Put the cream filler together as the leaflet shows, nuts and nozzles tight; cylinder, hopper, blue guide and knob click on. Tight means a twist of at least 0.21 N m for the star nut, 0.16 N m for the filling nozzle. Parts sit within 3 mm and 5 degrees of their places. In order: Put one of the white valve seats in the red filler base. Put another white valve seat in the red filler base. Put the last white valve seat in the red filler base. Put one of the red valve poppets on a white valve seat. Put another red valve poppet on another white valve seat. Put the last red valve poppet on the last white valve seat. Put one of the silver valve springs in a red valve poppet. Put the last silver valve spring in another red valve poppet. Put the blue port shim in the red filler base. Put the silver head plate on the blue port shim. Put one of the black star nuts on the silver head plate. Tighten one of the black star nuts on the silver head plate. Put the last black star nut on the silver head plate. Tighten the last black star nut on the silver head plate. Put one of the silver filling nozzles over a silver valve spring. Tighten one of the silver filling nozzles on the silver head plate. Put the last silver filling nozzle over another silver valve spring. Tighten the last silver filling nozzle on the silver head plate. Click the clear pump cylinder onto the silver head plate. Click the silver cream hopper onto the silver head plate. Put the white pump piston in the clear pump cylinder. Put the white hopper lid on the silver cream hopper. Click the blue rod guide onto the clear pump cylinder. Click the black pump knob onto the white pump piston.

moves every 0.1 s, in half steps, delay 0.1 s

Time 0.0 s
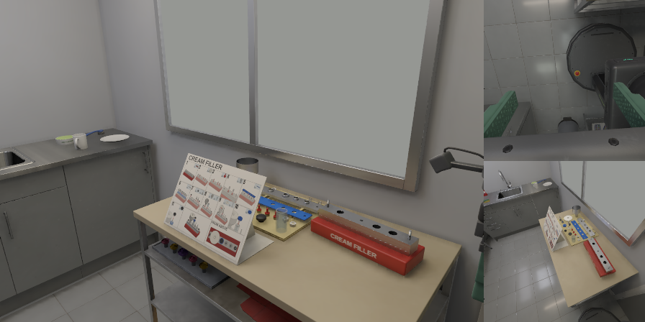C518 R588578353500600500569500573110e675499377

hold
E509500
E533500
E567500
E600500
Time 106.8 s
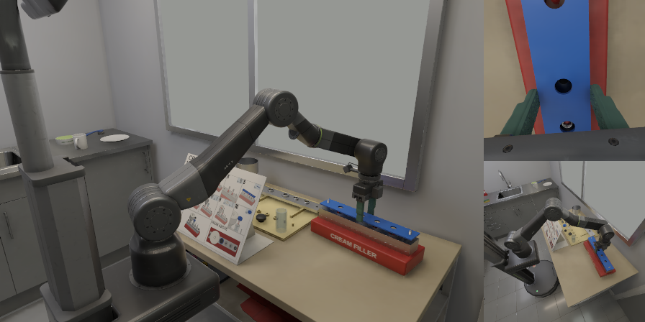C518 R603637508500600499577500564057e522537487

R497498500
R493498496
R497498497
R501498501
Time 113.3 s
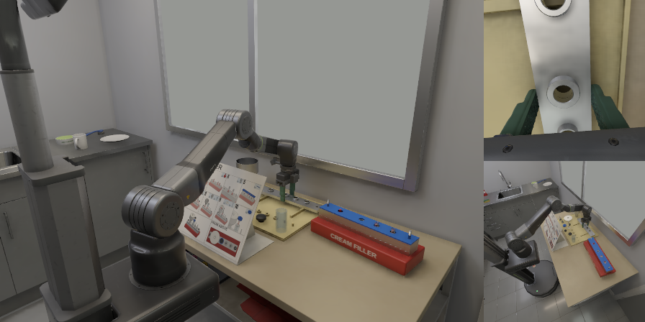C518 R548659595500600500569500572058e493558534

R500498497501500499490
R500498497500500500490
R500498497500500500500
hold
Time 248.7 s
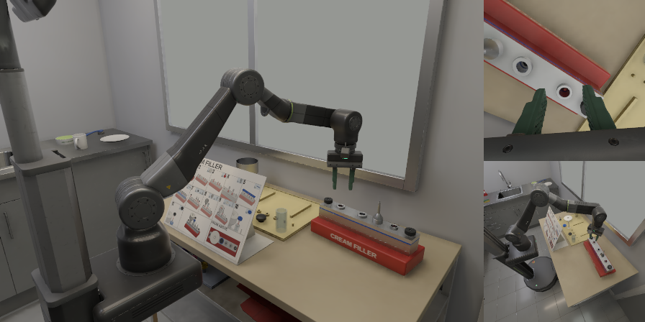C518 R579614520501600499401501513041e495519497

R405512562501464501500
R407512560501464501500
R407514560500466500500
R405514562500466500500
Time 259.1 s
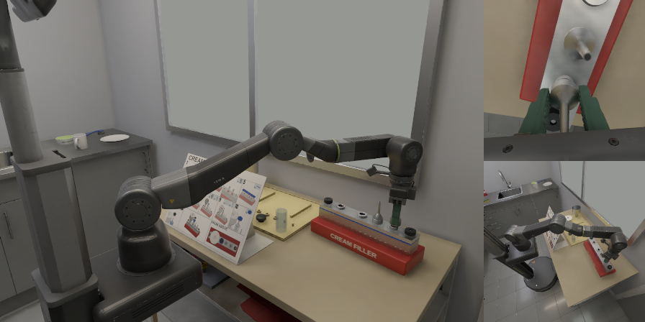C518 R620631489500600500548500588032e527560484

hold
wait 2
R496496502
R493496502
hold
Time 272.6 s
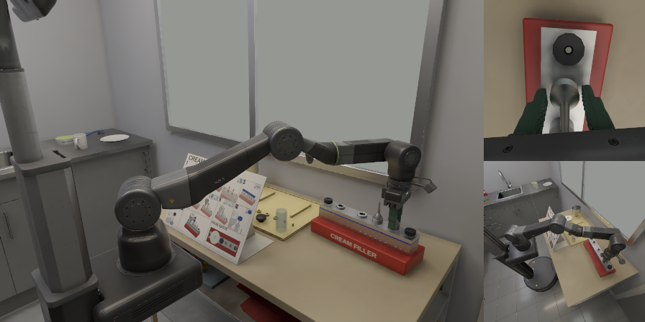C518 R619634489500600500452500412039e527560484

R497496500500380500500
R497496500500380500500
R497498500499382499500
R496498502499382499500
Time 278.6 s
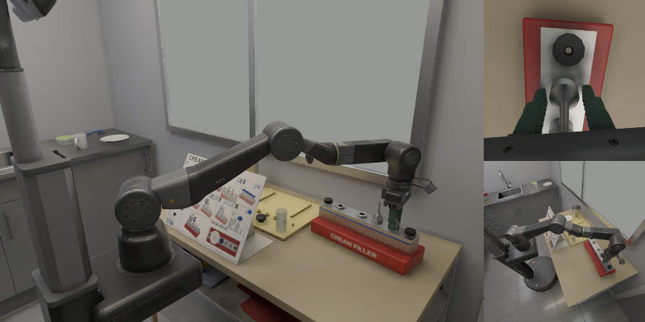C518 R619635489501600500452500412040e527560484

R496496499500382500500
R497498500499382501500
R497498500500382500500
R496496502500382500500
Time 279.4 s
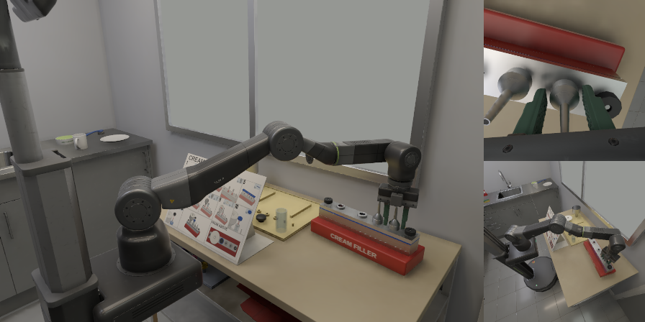C518 R619634489501600500595499469040e527560484

R497498500500382500500
R496498499499382499500
R496498499499382499500
R497496500500386500500
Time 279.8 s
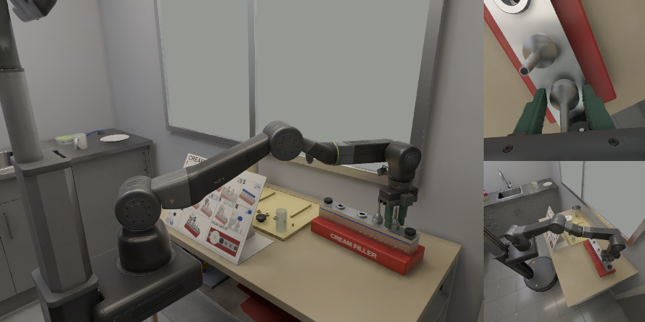C518 R619634489500600500585499553040e527560484

R497498500500408500500
R497498500500436500460
R497498500500466500500
R497498500
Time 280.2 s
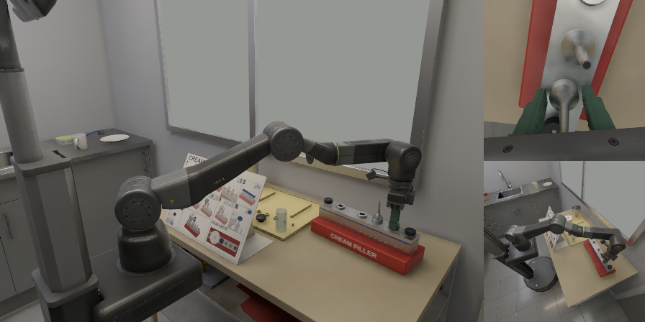C518 R619634489500600500548500588033e527561484

hold
R497498500499504499500
R497498500500526500500
R497498500500556500500
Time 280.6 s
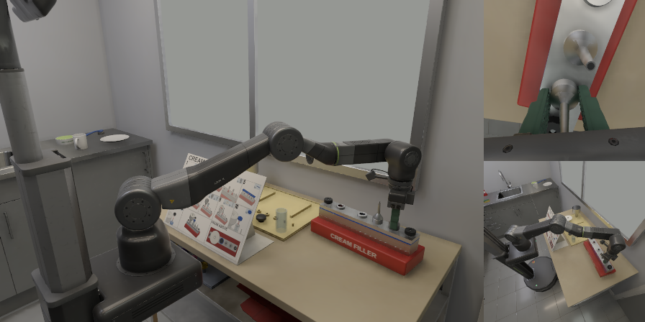C518 R619634489500600500554500584032e527561484

R497498500500586500500
R497498500501606499500
R497498500500616500500
R497498500500618500500
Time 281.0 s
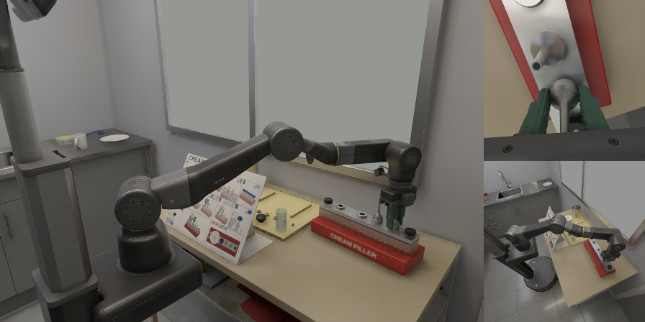C518 R619635489500600500596500527032e527561484

R497498500500618500500
R497498500500620500500
R497498500500620500500
R497498500500618500500
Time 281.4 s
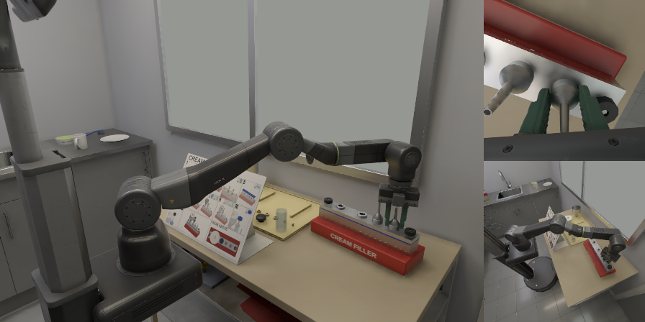C518 R619635489500600500582500443032e527561484

R496498502501618499500
R496498502501618499500
R496498502500618500500
R496498502500620500500
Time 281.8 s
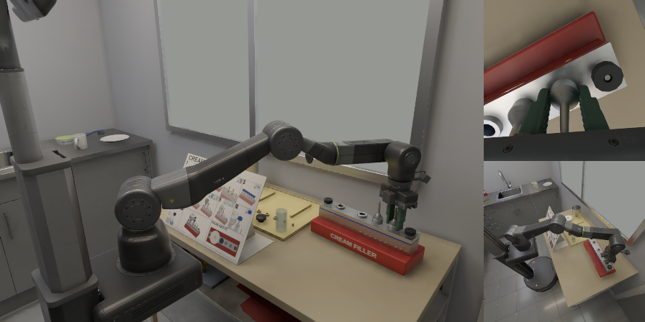C518 R619635489501600500509500400032e527560484

R496498502500620500500
R496498502500618500500
R496498502501618499500
R496498502501618499500
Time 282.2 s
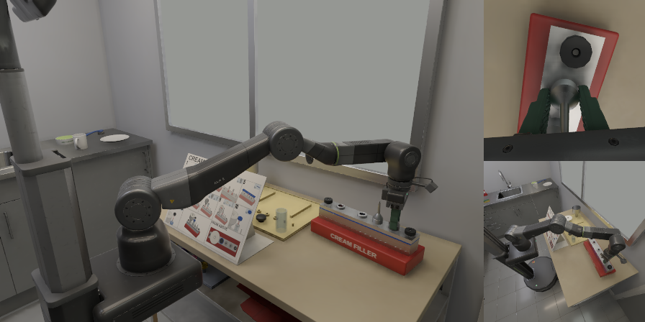C518 R619635489501600499429500430032e527560484

R496498502501618499500
R496498502501618499500
R496498502501618499500
R496498502501614499500
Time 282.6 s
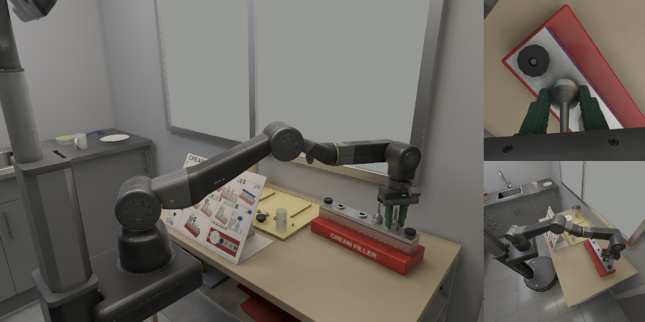C518 R619635489500600499400500509032e527561484

R496498502501594499500
R497498500500568500500
R496498499500538500500
hold
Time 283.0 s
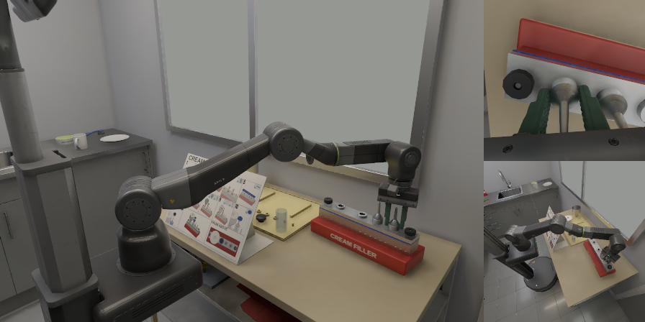C518 R619635489500600499417500556032e527561484

hold
R494498500500508500500
R494498500500514500500
R494498500500510500500
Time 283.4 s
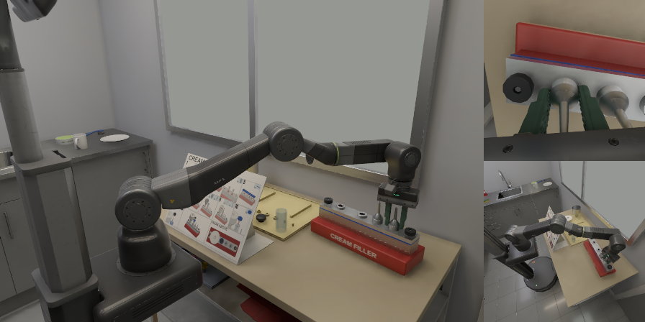C518 R619635489500600500421501561032e527560484

hold
hold
R496498502500500500510
hold
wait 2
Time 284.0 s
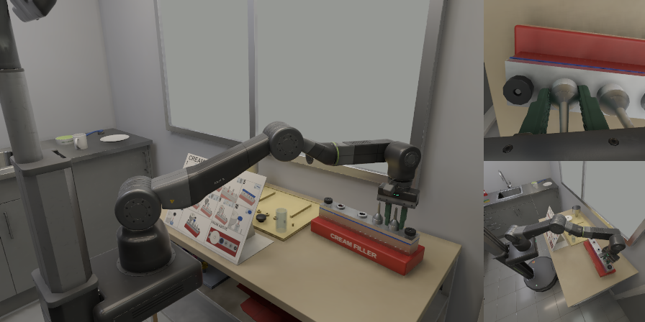C518 R619635489500600500422501562041e527560484

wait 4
R496498499500500500460
R496498499500500500460
R497498500500500500460
hold
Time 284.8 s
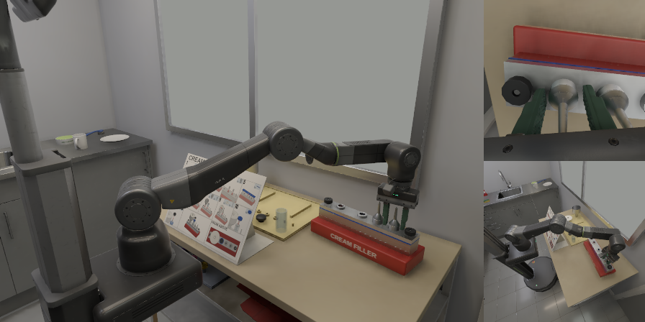C518 R619635489500600500422500562041e527561484

R497498500
R496498502500500500468
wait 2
R497498500500506500500
R497498500500516500500
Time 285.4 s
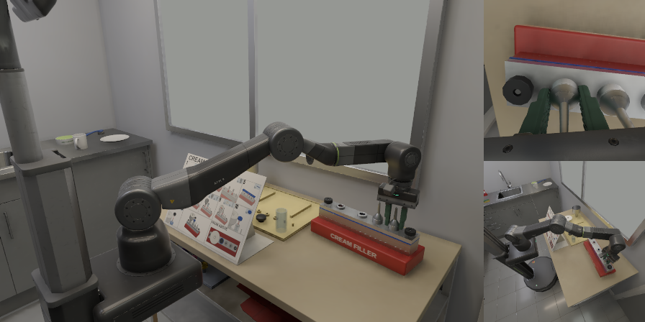C518 R619635489500600499422500563031e527561484

R496498499500518500500
hold
hold
R494498500500504500510
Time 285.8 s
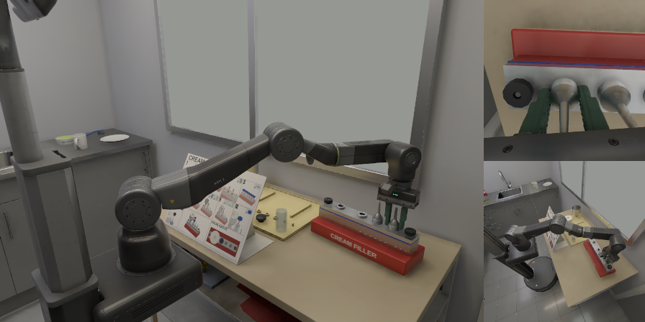C518 R619635489500600499427500568031e527561484

R494498500500504500509
hold
hold
R497496500
hold
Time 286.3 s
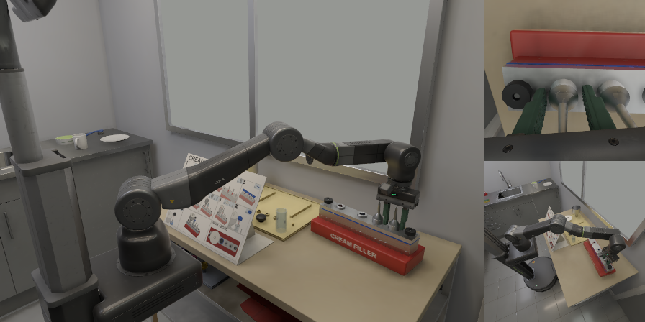C518 R619635489500600499428500569040e527561484

hold
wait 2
R497482500
R497462500
R497444500
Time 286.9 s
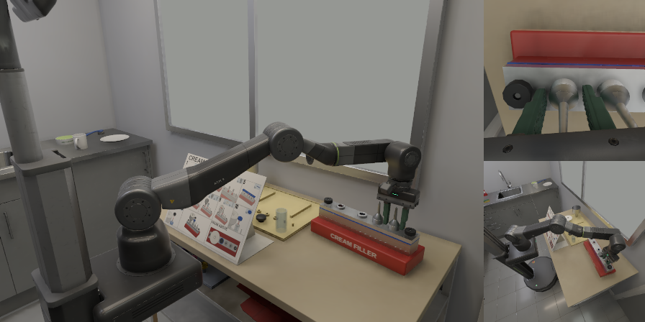C518 R619633489500600499428500569040e527560484

R496436499
R494430500
R492432503500498500500
R475438512500488500500
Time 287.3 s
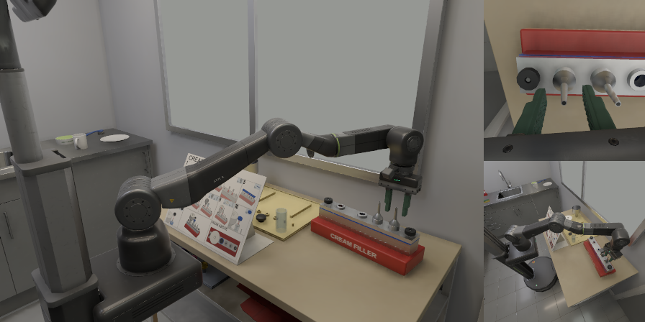C518 R619619489500600499428500569040e526557484

R451450522500476500503
R423476537500464500500
R406504546500456500505
R399516551500452500500
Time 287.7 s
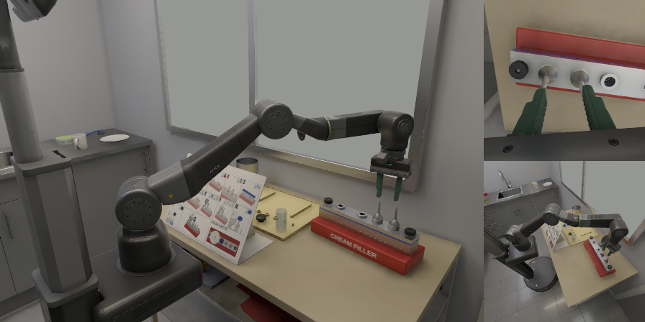C518 R607612495500600500415500553045e514536486

R399518551500450500500
R399518548500450500500
R399520548500450500504
R401518549500450500500
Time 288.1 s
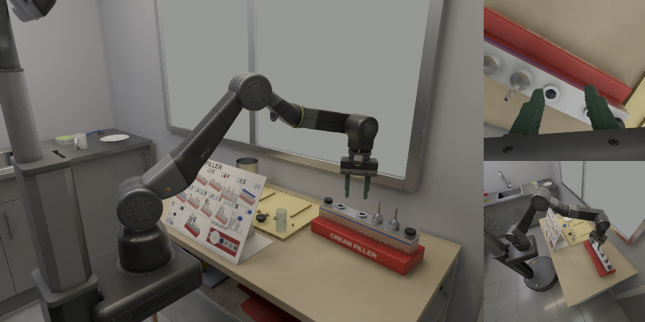C518 R586617506501600500402501519049e500521490

R399518551501452501500
R401518549501452501500
R401518549500450500503
R401518549499450501500
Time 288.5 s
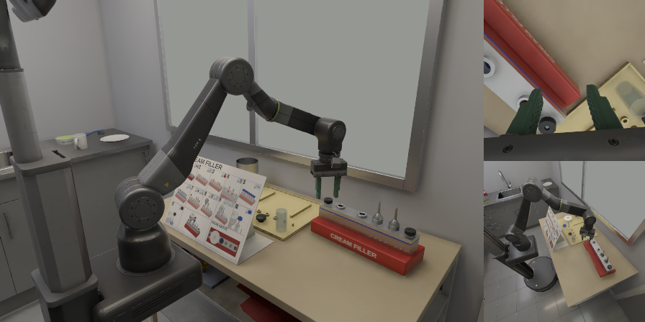C518 R566621516501600500402501482052e488512494

R399518551499452501500
R401520549501452501500
R404524546501452501503
R419542539500460500500
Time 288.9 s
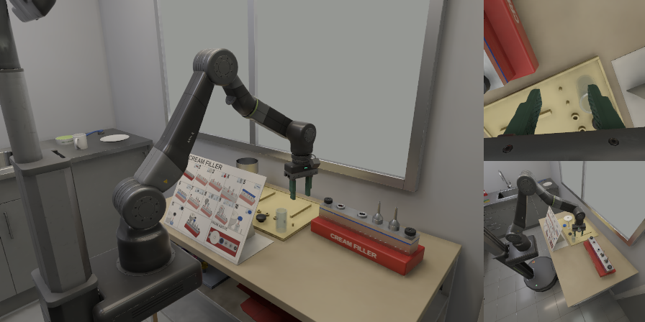C518 R545626527500600500415500448055e478508499

R439556530500470500500
R466552515501484501500
R487536505501494501500
R496518499
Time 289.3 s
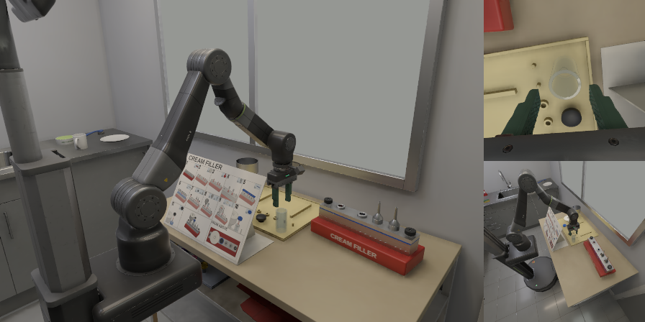C518 R534636533500600500426500433055e477510504

hold
hold
hold
hold
R500500500
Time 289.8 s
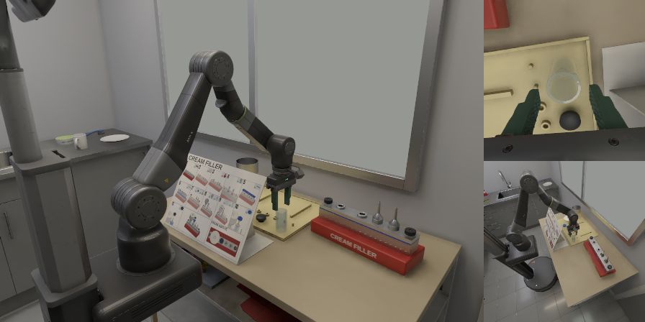C518 R534638533500600500426500433055e478510505

R501500499
hold
hold
hold
R499514499
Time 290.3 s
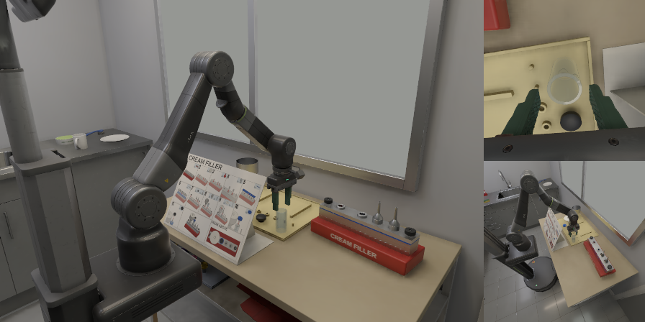C518 R534638533500600500426500433055e478511505

R497530500
R496544499
R499548499
R499542499
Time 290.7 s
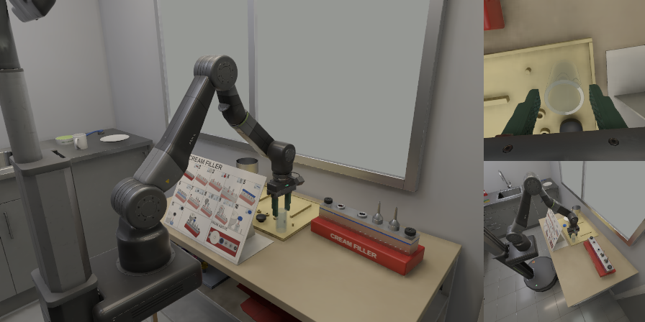C518 R534646533500600500426500433055e482515508

R499532499
R497518497
hold
R499498499
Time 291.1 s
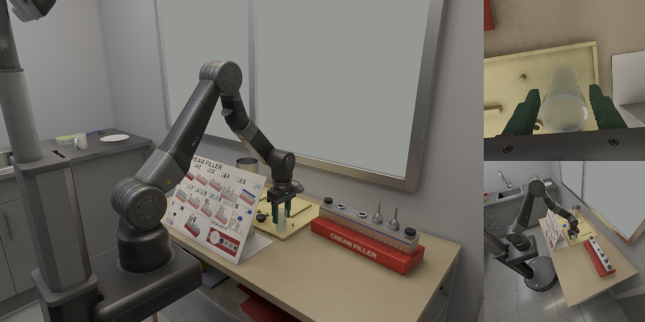C518 R534651532500600500426500433055e484518510

R499498499500500500460
R499498499500500500460
R499498499500500500460
hold
R499498499500500500460
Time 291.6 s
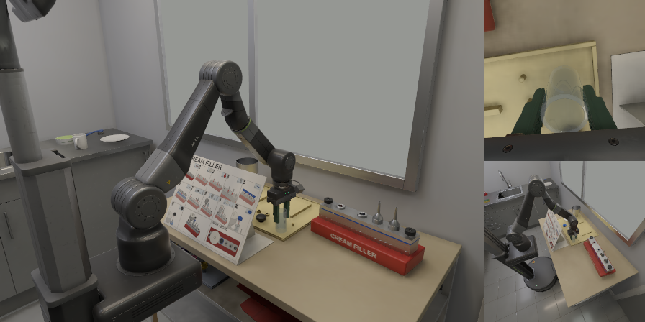C518 R534651532500600500426500433042e484517510

R499498499500500500490
R497498500500500500490
R497498500500500500490
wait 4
R500480500
R501458499
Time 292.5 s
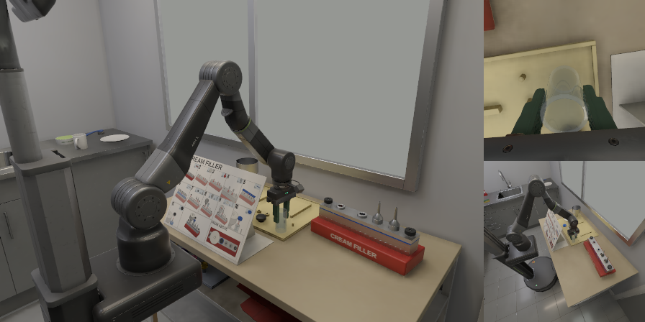C518 R534650533500600500426500433042e483517509

R515432493
R532416486
R562420479
R586438471500498500500
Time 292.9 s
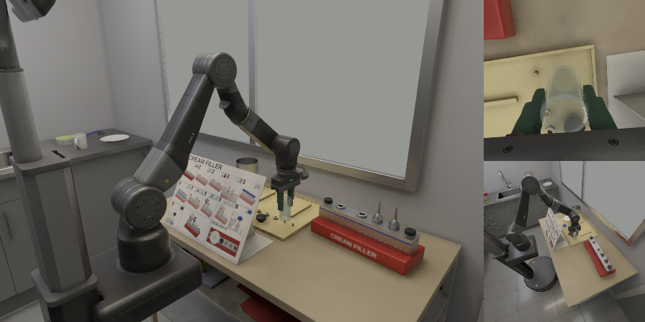C518 R541634530500600500426500433042e481511502

R598454466
R601460466499498499500
R602460465
R601460464
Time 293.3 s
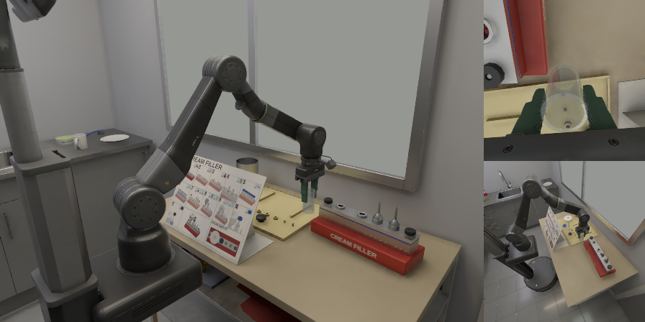C518 R563625523500600500427500432042e490515498

R600460465500498500500
R601460466
R601460466
R598464466
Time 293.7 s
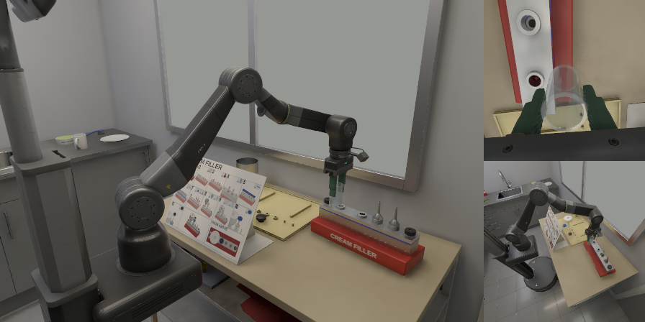C518 R585616516499600500428499431042e502524495

R587490470500498497500
R573520476
R542536488
R514534497
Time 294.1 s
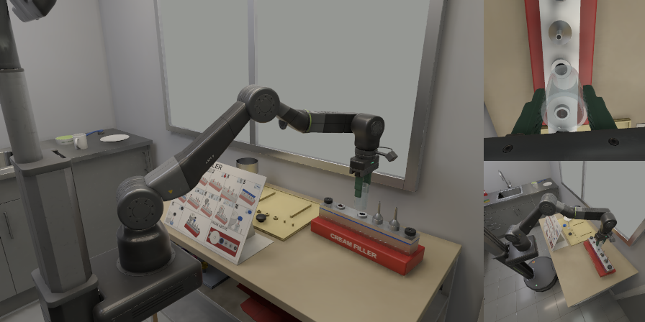C518 R601619510500600500428500430042e512537493

R497518500
hold
hold
hold
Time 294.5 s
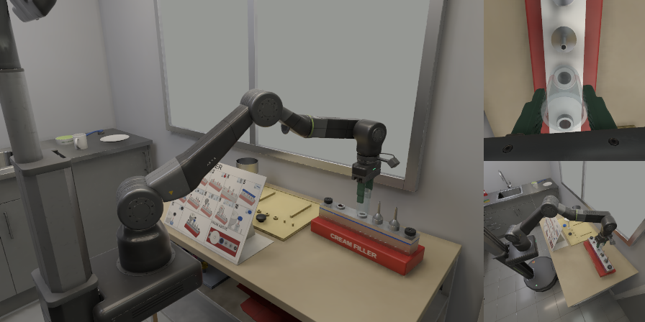C518 R601622510500600500428500430042e513538494

hold
hold
R496496502
hold
hold
R494498500
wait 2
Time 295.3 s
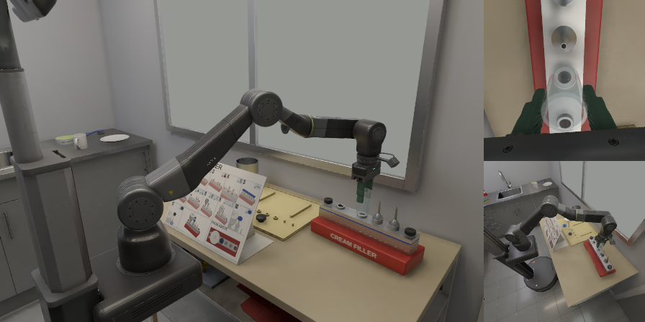C518 R601621510500600500428500430042e513537494

R499502499501500501500
R500508497503500503500
R500508497
R497506497
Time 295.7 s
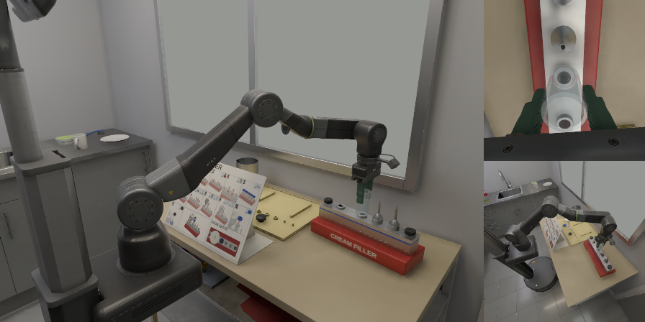C518 R601622510499600501428500430042e514539493

R497508497
R500508497
hold
R500508500
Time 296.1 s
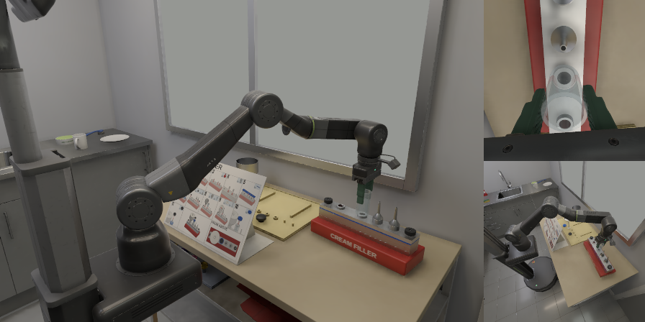C518 R601622510499600501428500430042e514539493

R497508500
R494508500
R494508497
R496508496
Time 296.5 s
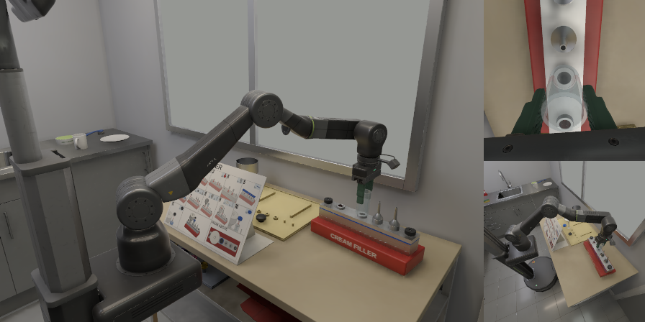C518 R601622510500600501428501430042e513538493

R497508494
R500510494
R498512496
R499514499
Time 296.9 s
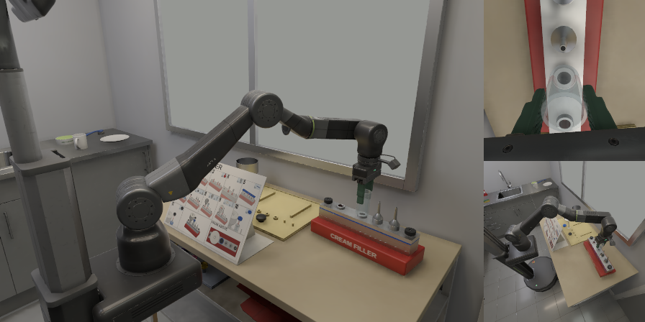C518 R601622510499600502428500430042e514539493

R497516500
R499520499
R497522497
R497524497
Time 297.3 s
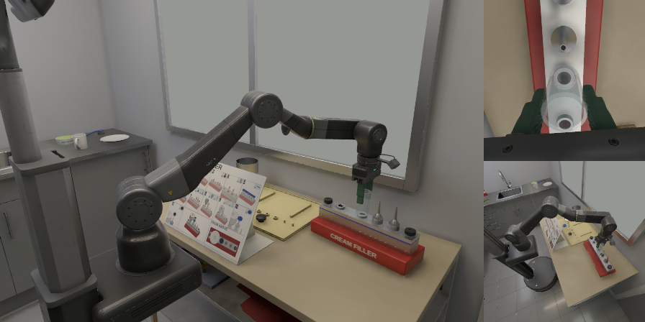C518 R601622510500600501428500430042e514539493

R497526497
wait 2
R499518499
R499512499
R499504499
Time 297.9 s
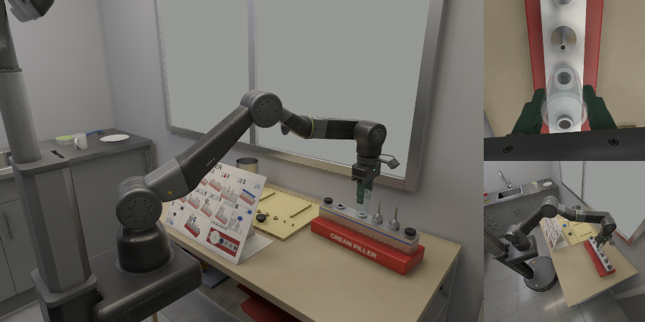C518 R601622510500600501428500430042e514539493

R497498497
hold
hold
hold
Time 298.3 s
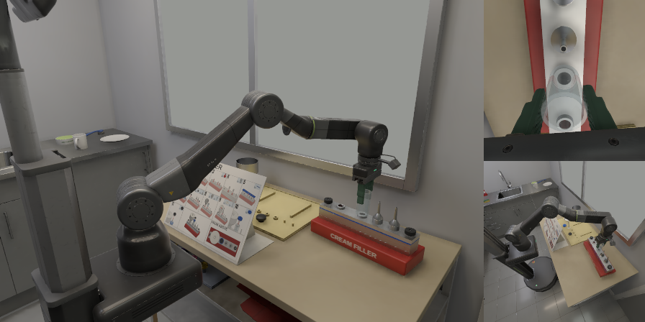C518 R601623510499600501428500430042e514539493

hold
R497496500
hold
R497500500
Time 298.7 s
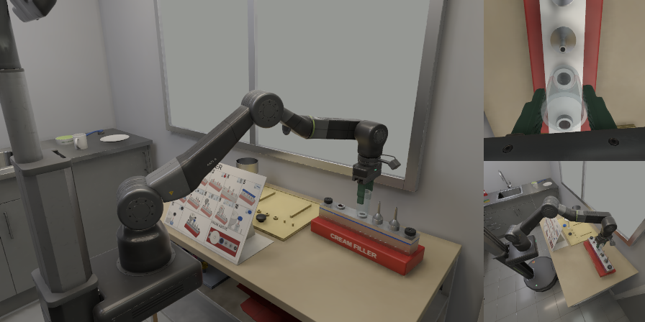C518 R601622510499600501428500430042e514538493

R497504500
R497504500
R497502500
R497500503
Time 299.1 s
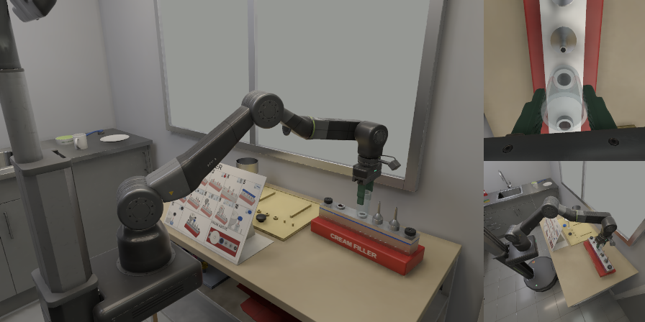C518 R601623510499600501428500430042e514539493

R496500502
hold
R494498497
R498498496
